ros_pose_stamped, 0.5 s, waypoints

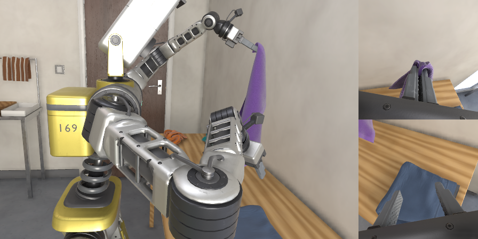R 410 -121 1063, 52 43 -74, 64 -77 0, 60. L 549 278 1392, 85 -25 -47, -28 -96 0, 3. Base. Camera 124 -773 1363, 13 96 -24, 99 -12 5
right_pose: {position: {x: 0.4096, y: -0.1211, z: 1.0632}, orientation: {x: -0.876, y: -0.320, z: -0.340, w: 0.122}}
right_gripper: {position: 0.0596}
left_pose: {position: {x: 0.5487, y: 0.2779, z: 1.3916}, orientation: {x: 0.849, y: -0.124, z: 0.508, w: 0.072}}
left_gripper: {position: 0.0034}
base: {forward: 0.0000, left: 0.0000, turn_left: 0.000}

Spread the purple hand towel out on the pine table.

right_pose: {position: {x: 0.4096, y: -0.1212, z: 1.0632}, orientation: {x: -0.876, y: -0.320, z: -0.340, w: 0.121}}
left_pose: {position: {x: 0.5486, y: 0.2778, z: 1.3917}, orientation: {x: 0.849, y: -0.125, z: 0.508, w: 0.073}}
left_gripper: {position: 0.0011}
